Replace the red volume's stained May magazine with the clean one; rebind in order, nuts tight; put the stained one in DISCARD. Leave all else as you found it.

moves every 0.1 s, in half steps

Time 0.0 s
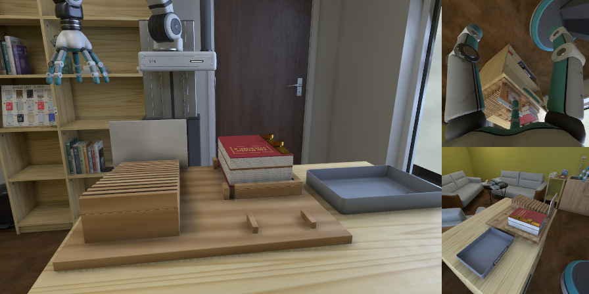C516 R382509490500600500599500511158t500410647i585472647m553573647r447573647l415472647e419376555

R501498502
R514500502500504500500t500504500i496501500m498497500r502497500l504501500
R538502500500508500500t500507500i493502500m496494500r504494500l507502500
R568504500500514500500t500510500i491503500m494492500r506492500l509503500
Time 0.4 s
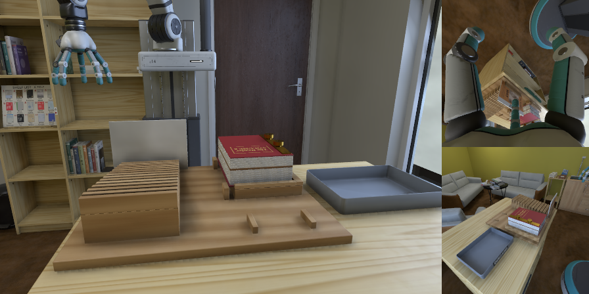C516 R388509490500600500600500506153t500416647i580474647m550568647r450568647l420474647e421376555

R594508499500522500500t500510500i490503500m494492500r506492500l510503500
R607508499500526500500t500509500i490503500m494492500r506492500l510503500
R612510500499526498500t500506500i490504500m494491500r506491500l510504500
R612510500499524498500t500505500i490504500m494491500r506491500l510504500
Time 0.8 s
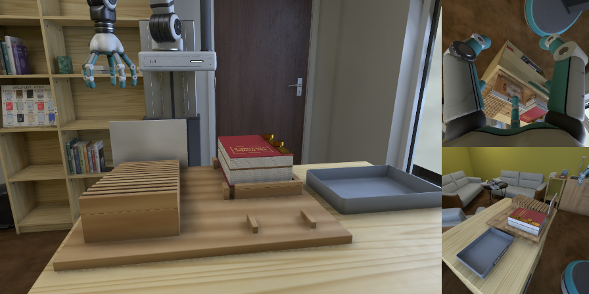C516 R411511490500600500599500487128t500426647i568478647m542558647r458558647l432478647e428374556

R612510500499524498500t500505500i490504500m494491500r506491500l510504500
R611508498499526498500t500507500i490503500m494491500r507491500l510503500
R613508497499526498500t500507500i489503500m493491500r507491500l511503500
R614510499499526498500t500508500i489503500m493491500r507491500l511503500
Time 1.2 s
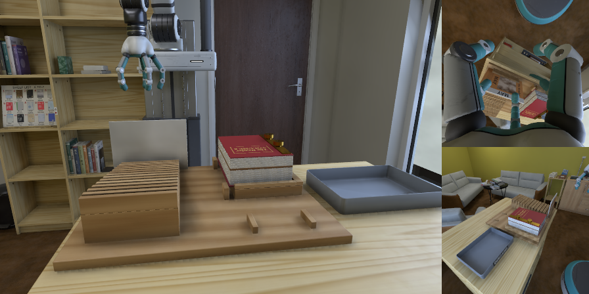C516 R436514489499600500595501468106t500434647i556482647m535547647r466547647l444482647e436374556

R612510500499526498500t500508500i489503500m493491500r507491500l511503500
R611510498499526498500t500509500i489504500m493491500r507491500l511504500
R611510498501526497500t500509500i489504500m493491500r507491500l511504500
R611508498501526497500t500509500i489504500m493490500r507490500l511504500
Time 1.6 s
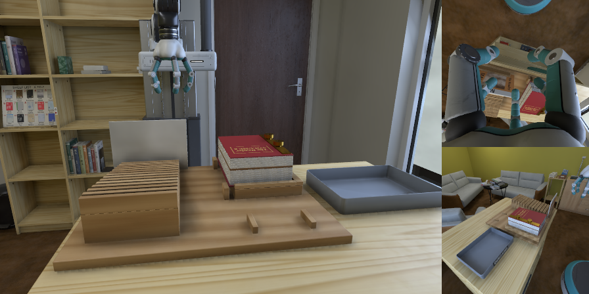C516 R458516488499600500588501452084t500444647i545486647m528538647r473538647l455486647e445375553

R611508498499526498500t500510500i489504500m493490500r507490500l511504500
R610508496499526498500t500510500i488504500m493490500r507490500l512504500
R607510498499524498500t500511500i488504500m493490500r507490500l512504500
R590508499499520498500t500511499i494502499m496495499r504495499l506502499
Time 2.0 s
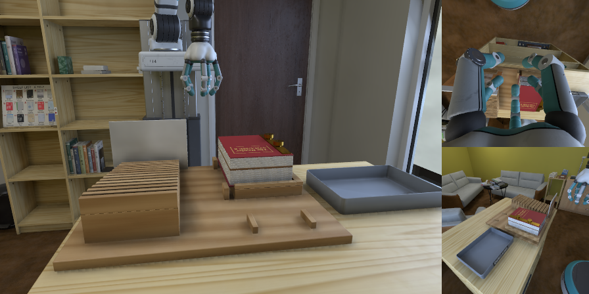C516 R485518488499600500576501435054t500458647i530491647m519526647r482525647l470491647e455378549

R566504501501516497500t500511499i494502499m496495499r504495499l506502499
R538500500501510497500t500511500
R513500500t500509500i499500500m500499500r500499500l501500500
Rt500510496i484505493m490486493r510486493l516505493
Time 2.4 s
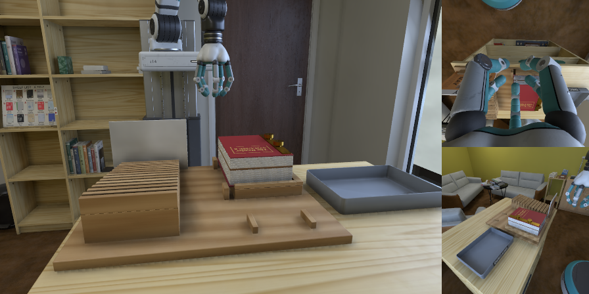C516 R493519488499600500572501430040t500471647i526492646m516522646r484522646l474492646e460380548

Rt500501500i499500500m499499500r500499500l501500500
Rt500502501r499501501
R498498501t500510497i489503495m494491495r506491495l510503495
Rt500524486i470510479m482475479r519474479l530510479
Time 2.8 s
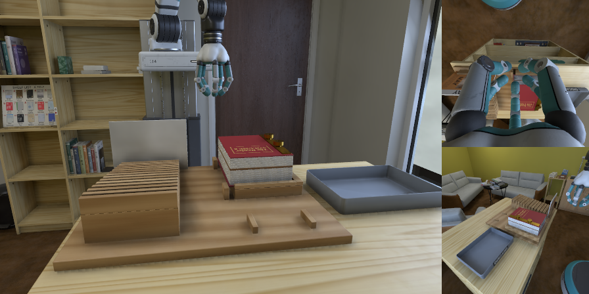C516 R493519488500600500572500430021t500479644i517494643m510514643r489514643l483494643e460380547

R496496502t500501500i501500500m500500501r500501500l500500501
Rt500490505i515496507m509512507r491512507l486496507
R496496502
Rl490497504
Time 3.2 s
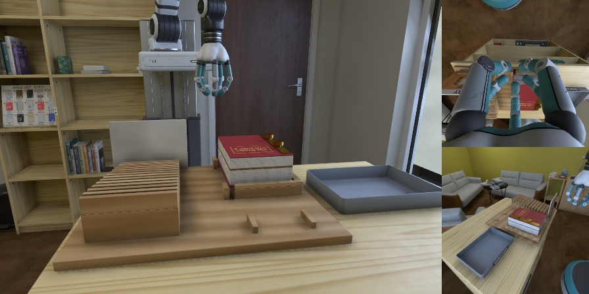C516 R493519488500600500572500430033t500475646i523493646m514519646r486519646l478493646e460380548

Rt500498501
Ri501499501 B501500500
B505502500
B513506500
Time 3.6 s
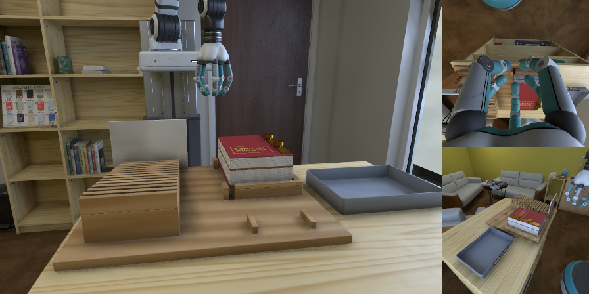C516 R493518487500600500572500430036t500474647i525492647m515521646r485521646l475492647e460380547

B523509500
B531512500
B538515500
B543518499
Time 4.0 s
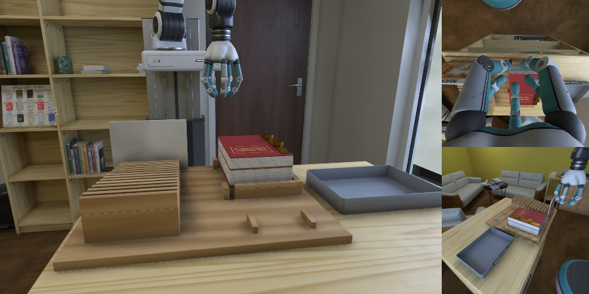C516 R501519473500600500572500430036t500474647i525492647m515521646r485521646l475492647e467380535

B546519499
B547519500
B547519500
B545518500
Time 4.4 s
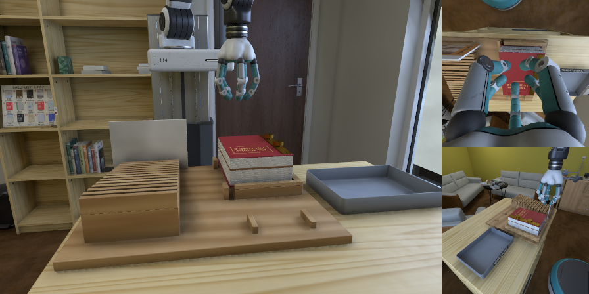C516 R511519453500600500572500430036t500474647i525492647m515521646r485521646l475492647e477380515

B541517500
B536515500
B529512499
B521508499
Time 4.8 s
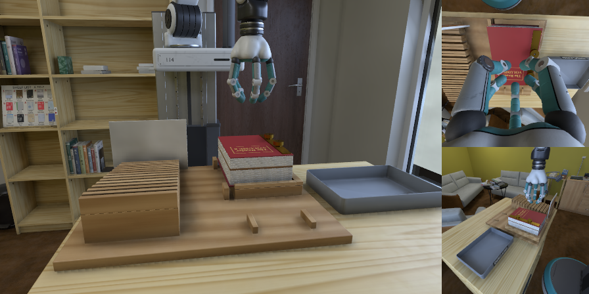C516 R519519438500600500572500430036t500474647i525492647m515521646r485521646l475492647e485380500

B513505500
hold
hold
hold
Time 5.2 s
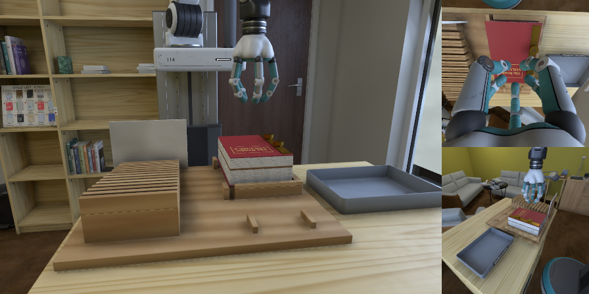C516 R520519437500600500572500430036t500474647i525492647m515521646r485521646l475492647e487380497

hold
hold
hold
hold
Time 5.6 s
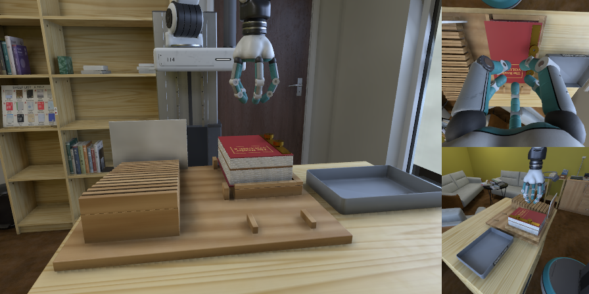C516 R520519437500600500572500430036t500474647i525492647m515521646r485521646l475492647e487380497

hold
R500502504500522500500
R504508505500548500500
R507512506500572500500
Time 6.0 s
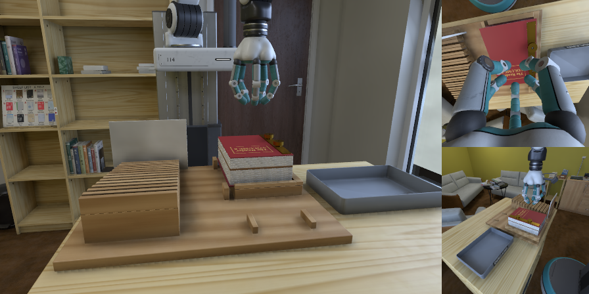C516 R520520437500600500558501419036t500474647i525492647m515521646r485521646l475492647e488381496

R510514507500590500500
R510516508500598500500
R510516508500600500500
R510516508500600500500
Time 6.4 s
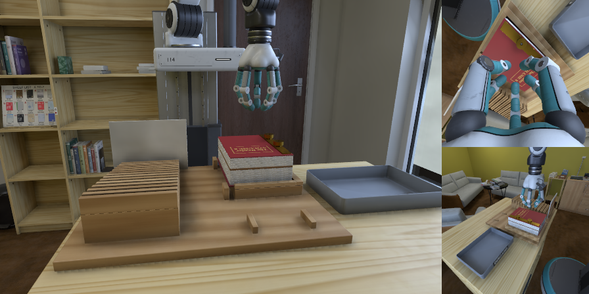C516 R523524438500600501481501402036t500474647i525492647m515521646r485521646l475492647e490382494

R510516508500600500500
R510518508498598501500
R510516508498598501500
R510516508499600498500
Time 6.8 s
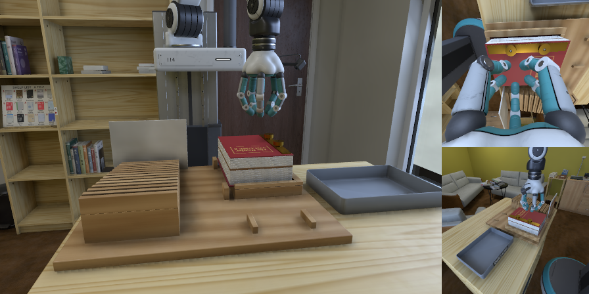C516 R526528440499600500419500441036t500474647i525492647m515521646r485521646l475492647e493384493

R510516508499600498500
R510516508500600500500
R512516508500600500500
R510518508500598500500
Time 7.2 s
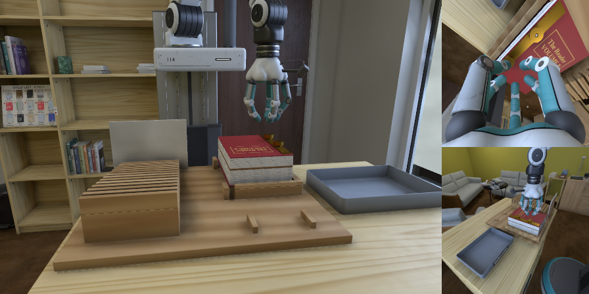C516 R529532441500600501401500513036t500474647i525492647m515521646r485521646l475492647e495387491

R510516508500598500500
R508514507500588500500
R505510506500568500500
R502506505498542501500
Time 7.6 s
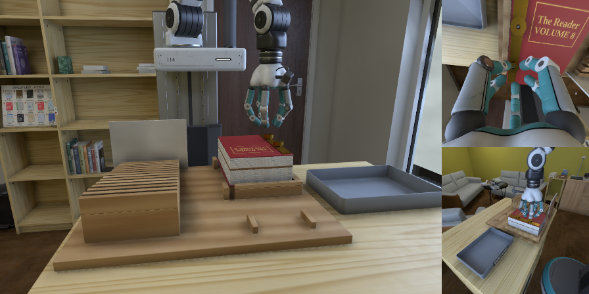C516 R531535442500600501422499562036t500474647i525492647m515521646r485521646l475492647e498389490

R501500502498518501500
hold
hold
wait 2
R499516503
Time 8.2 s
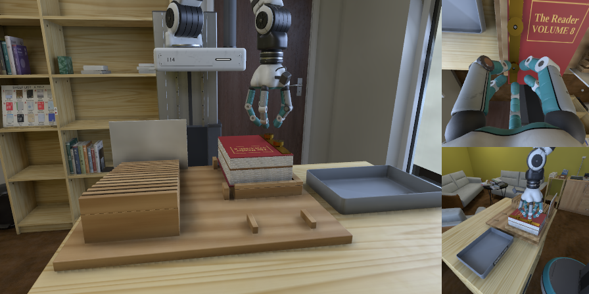C516 R531536442499600500427499568036t500474647i525492647m515521646r485521646l475492647e498389490

R500532504499498498500
R502540505
R502534504
R499520503
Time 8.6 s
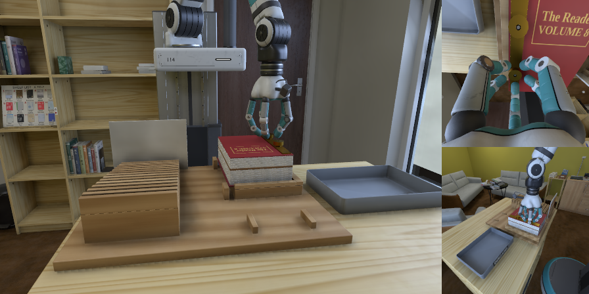C516 R532544443500600500427500568036t500474647i525492647m515521646r485521646l475492647e501393486

hold
R497498503
Rt500502500i498501500m499499500r501499500l502501500
Rt500505500i495502500m497497500r503497500l505502500
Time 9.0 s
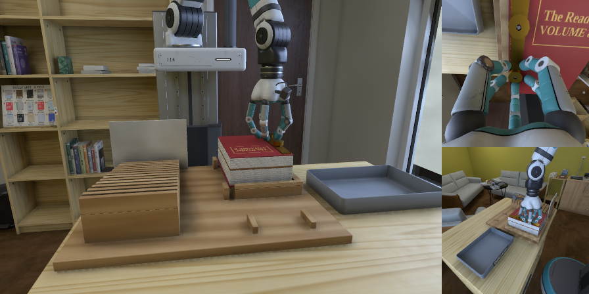C516 R532544443500600500427500568036t500474647i525492647m515521646r485521646l475492647e502394486

Rt500505500i495502500
Rt500505500i494502500m497497500r503496500l505502500
Rt500505500i494502500m498496500r503496500l505502500
Rt500505500i494502499m498496500r503496500l505502500
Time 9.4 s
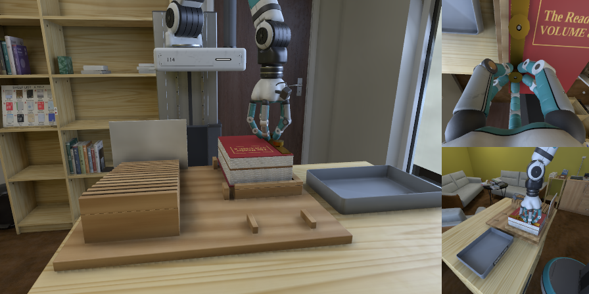C516 R532544443500600500426500568026t500480647i519494647m512517646r487517647l481494647e502394486

Rt500505500i494502499m498496500r500500499l503501500
Rt500503499i495502498m498497499r503496498l505501498
Rt500508495i487504493m493491494r508489493l513504493
Rt500511493i484505490m491487491r511485491l517505490
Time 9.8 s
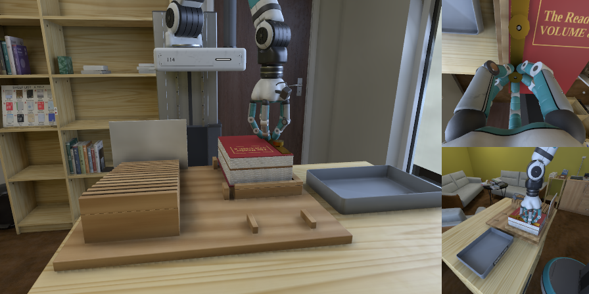C516 R532544443500600500427500568023t500482647i517495647m511516647r488517647l482494647e502394486

Rr510486491
hold
Rm492489493r509486492
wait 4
R497498503
hold
hold
R497496503500468500500i486506492r508486492
R497496503500438500500
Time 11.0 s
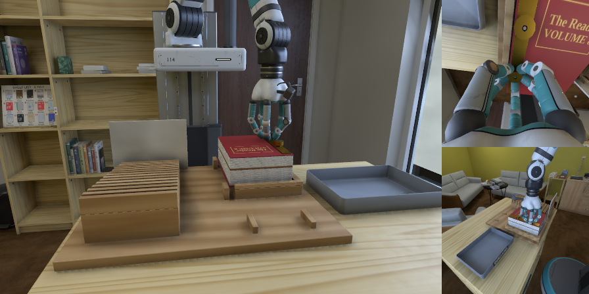C516 R532544443500600500420500561021t500482646i516495647m510516646r488516647l483494647e502394486

R497498503500428500500t500512493i483506490m492486491r510485490l517508489
R497498503500428500500t500514492i481504488m493483489r513486489l518511488
R496496502500428500500t500514492i478501487m494480488r515486488l517515487
R496496502500426500500i477498487m496478488r517489489l516518487
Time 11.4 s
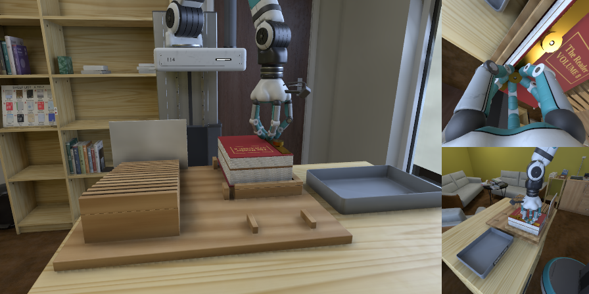C516 R532545443500600500400500504020t500483646i516502645m507517645r484510645l486488646e502394485

R496496502500426500500i477495488r520491489l514521487
R497496503500430500500i478491489m497479489r523493489l513524487
R495496504500456500500i478489489m498479489r524494489l512526487
Ri477488488r524493488l512526487
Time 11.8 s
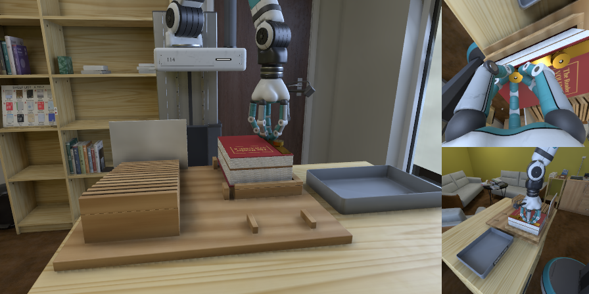C516 R532545443500600500406500466020t500483646i518497647m514513645r489514646l484494646e502394486

R497496499500496500500i475493486m491482488r520490488l514522487
Ri475498486m485486489r514487489l516513488
Ri476503486m483488489r510485490l516498492
R499498498500494500500t500515492i477505486m483489489r509485490l513486497
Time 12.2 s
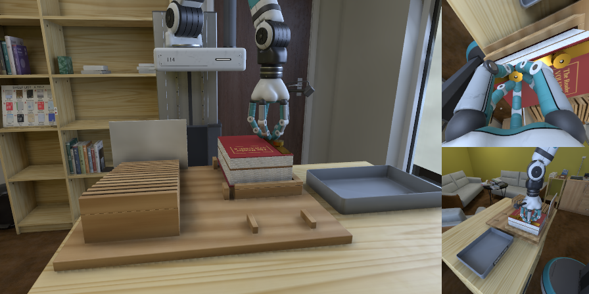C516 R532545443500600500406500465020t500482646i516491647m516510645r494516645l486510642e502394486

R499498498500458500500i477506486m482490489l513484496
R499498498500418500500m482490489l515484495
R500498500499400498500t500516491r512488490l517485493
R499498503499396498500m486489490l520489492
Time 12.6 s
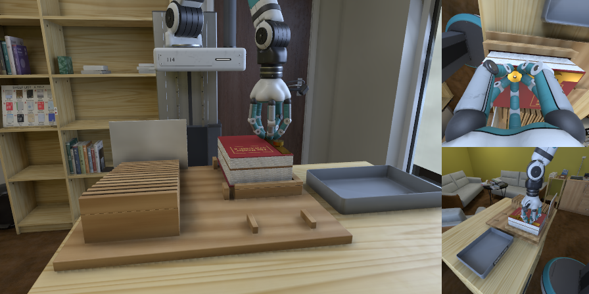C516 R532544443500600500443500418019t500481647i517495647m511513645r489513645l482499645e502394485

R499498503500396500500r516491490l522492490
R499498503500396500500
R499498503500396500500
R497498503498396501500i476502485r517492491l523492489
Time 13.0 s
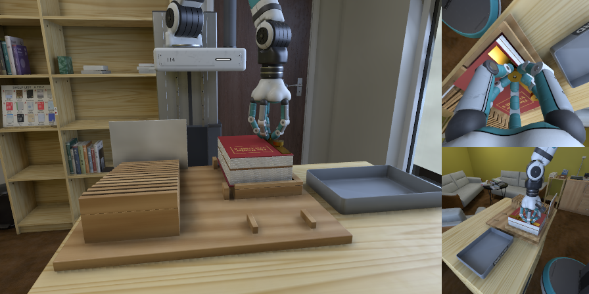C516 R532544443499600501518501402019t500481647i517495647m511513645r489513645l482498646e502394485

R497498503499396498500
R496498502499396498500i476501485m487489490l523491489
R496498502500396500500
R496498502500396500500
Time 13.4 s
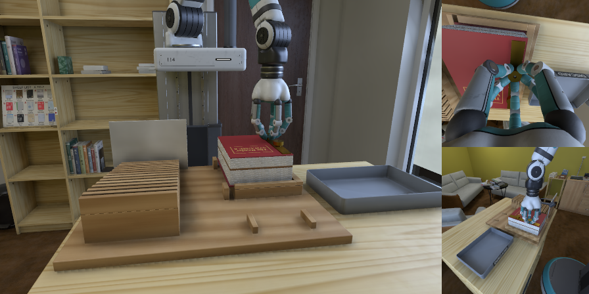C516 R532544443500600500583501444019t500481647i517495647m511513645r489513646l482496646e502394486

R496498502500396500500i475501485r517493491l523491488
R496498502500396500500
R496498502499396498500
R496498502499396498500
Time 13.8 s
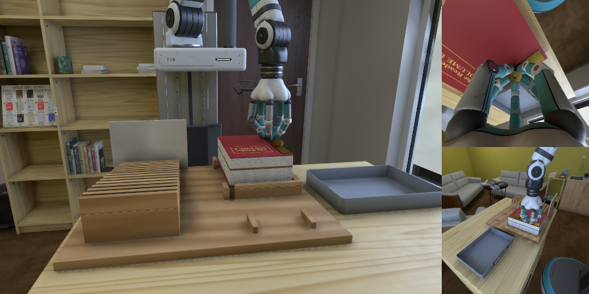C516 R532544443500600500600500509019t500482647i517495647m511513645r490514646l482495646e502394486

R496498500500396500500
R497498499500396500500t500517490i475500485l524494487
R497498499500396500500m486490491r516492491
R497496499499396498500
